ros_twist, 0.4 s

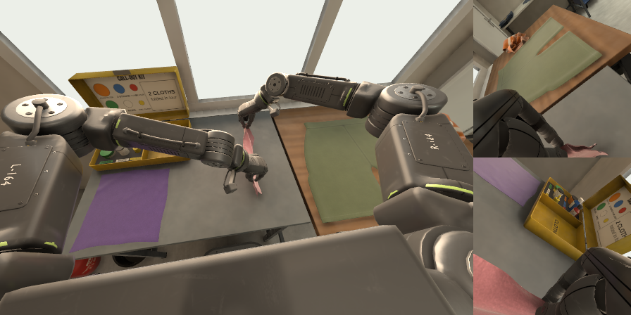R 570 -116 137, 0 0 -100, 26 97 0, 0, tips 13 32 106, 14 44 106, 5 38 55, -8 35 48, -18 35 43. L 334 -102 138, 0 -1 -100, -11 99 0, 0, tips 12 -32 105, 14 -45 106, 5 -38 54, -8 -35 48, -18 -34 44. Base. Head -9 56. Camera 124 -13 595, 55 -8 -83, -15 -99 0

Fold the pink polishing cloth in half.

right_twist: {linear: {x: 0.011, y: 0.214, z: -0.091}, angular: {x: 0.00, y: 0.00, z: 0.00}}
right_gripper: {position: 0.000}
right_thumb: {thumb_x: 0.000, thumb_y: 0.000, thumb_z: 0.000}
right_index: {index_x: 0.000, index_y: 0.000, index_z: 0.000}
right_middle: {middle_x: 0.000, middle_y: 0.000, middle_z: 0.000}
right_ring: {ring_x: 0.000, ring_y: 0.000, ring_z: 0.000}
right_little: {little_x: 0.000, little_y: 0.000, little_z: 0.000}
left_twist: {linear: {x: 0.010, y: 0.214, z: -0.092}, angular: {x: 0.00, y: 0.00, z: 0.00}}
left_gripper: {position: 0.000}
left_thumb: {thumb_x: 0.000, thumb_y: 0.000, thumb_z: 0.000}
left_index: {index_x: 0.000, index_y: 0.000, index_z: 0.000}
left_middle: {middle_x: 0.000, middle_y: 0.000, middle_z: 0.000}
left_ring: {ring_x: 0.000, ring_y: 0.000, ring_z: 0.000}
left_little: {little_x: 0.000, little_y: 0.000, little_z: 0.000}
cmd_vel: {linear: {x: 0.000, y: 0.000}, angular: {z: 0.000}}
head: {pan: 0.00, tilt: 0.00}
